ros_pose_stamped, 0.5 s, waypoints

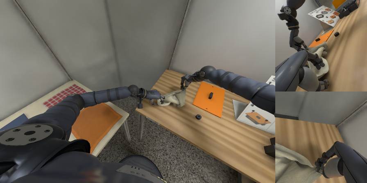R 693 -130 67, -8 -5 -100, 85 52 -10, 0, tips 13 37 125, 23 47 125, 7 50 126, -10 43 56, -22 42 51. L 523 18 26, 18 -34 -92, -42 82 -39, 36, tips 15 -21 124, 24 -72 125, 6 -72 125, -10 -40 66, -21 -39 59. Base. Head 20 49. Camera 123 27 573, 62 23 -75, 34 -94 0
right_pose: {position: {x: 0.6929, y: -0.1301, z: 0.0668}, orientation: {x: -0.486, y: -0.873, z: 0.044, w: 0.023}}
right_gripper: {position: 0.0000}
right_thumb: {thumb_x: 0.0133, thumb_y: 0.0367, thumb_z: 0.1254}
right_index: {index_x: 0.0234, index_y: 0.0473, index_z: 0.1246}
right_middle: {middle_x: 0.0070, middle_y: 0.0498, middle_z: 0.1262}
right_ring: {ring_x: -0.0100, ring_y: 0.0431, ring_z: 0.0559}
right_little: {little_x: -0.0217, little_y: 0.0417, little_z: 0.0508}
left_pose: {position: {x: 0.5232, y: 0.0180, z: 0.0255}, orientation: {x: -0.228, y: 0.953, z: -0.191, w: 0.051}}
left_gripper: {position: 0.0361}
left_thumb: {thumb_x: 0.0153, thumb_y: -0.0213, thumb_z: 0.1241}
left_index: {index_x: 0.0238, index_y: -0.0725, index_z: 0.1253}
left_middle: {middle_x: 0.0061, middle_y: -0.0724, middle_z: 0.1254}
left_ring: {ring_x: -0.0096, ring_y: -0.0404, ring_z: 0.0662}
left_little: {little_x: -0.0214, little_y: -0.0395, little_z: 0.0592}
base: {forward: 0.0000, left: 0.0000, turn_left: 0.000}
head: {pan: 0.350, tilt: 0.848}

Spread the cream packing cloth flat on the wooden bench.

right_pose: {position: {x: 0.6933, y: -0.1308, z: 0.0657}, orientation: {x: -0.485, y: -0.873, z: 0.044, w: 0.023}}
right_thumb: {thumb_x: 0.0159, thumb_y: 0.0540, thumb_z: 0.1196}
right_index: {index_x: 0.0216, index_y: 0.0420, index_z: 0.1230}
right_middle: {middle_x: 0.0058, middle_y: 0.0427, middle_z: 0.1227}
right_ring: {ring_x: -0.0101, ring_y: 0.0433, ring_z: 0.0557}
right_little: {little_x: -0.0210, little_y: 0.0409, little_z: 0.0515}
left_pose: {position: {x: 0.5276, y: 0.0175, z: 0.0235}, orientation: {x: -0.186, y: 0.976, z: -0.109, w: 0.020}}
left_gripper: {position: 0.0363}
left_thumb: {thumb_x: 0.0152, thumb_y: -0.0213, thumb_z: 0.1245}
left_index: {index_x: 0.0237, index_y: -0.0726, index_z: 0.1258}
left_middle: {middle_x: 0.0059, middle_y: -0.0717, middle_z: 0.1249}
left_ring: {ring_x: -0.0097, ring_y: -0.0408, ring_z: 0.0654}
left_little: {little_x: -0.0210, little_y: -0.0386, little_z: 0.0600}
base: {forward: 0.0000, left: 0.0000, turn_left: 0.001}
